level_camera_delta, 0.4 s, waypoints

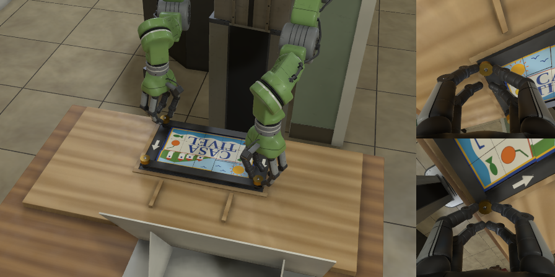R -127 950 1170, 0 100 0, -68 0 -73, 20, tips 18 -18 146, 18 17 147, -18 7 143, -18 -8 143. L 141 950 937, 0 100 0, -76 0 65, 21, tips 18 18 147, 18 -18 147, -18 -12 145, -18 14 145. Base. Camera 1004, 0 66 75, 100 -1 0

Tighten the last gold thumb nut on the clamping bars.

R501499502500513500485t500504499i500493498m500504502r500496502 L502500499500514500484t500493498i500510497m500505499r500496499 B500500500
